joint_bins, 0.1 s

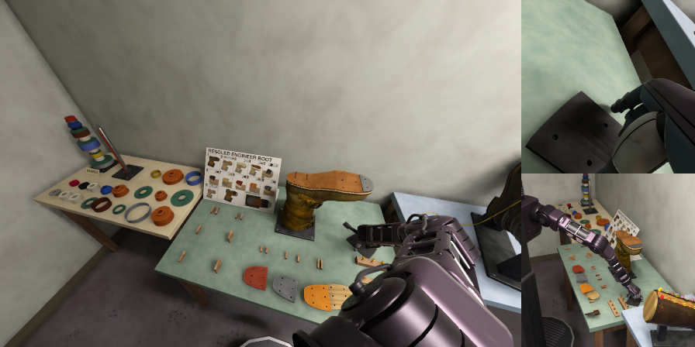R joints 9 73 -69 63 -148 36 -51, 228 -626 15, 0 0 -100, 2 -100 0, 60, tips 13 -11 103, 13 88 104, 5 37 62, -8 34 56, -18 33 50. Torso joints 701. Base. Camera 123 -46 751, 66 -38 -65, -50 -87 0

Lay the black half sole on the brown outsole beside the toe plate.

128 127 128 127 128 127 128 191 128 128 128 128 128 128 128 128 128 128 128 128 128 128 128 128 128 128 128
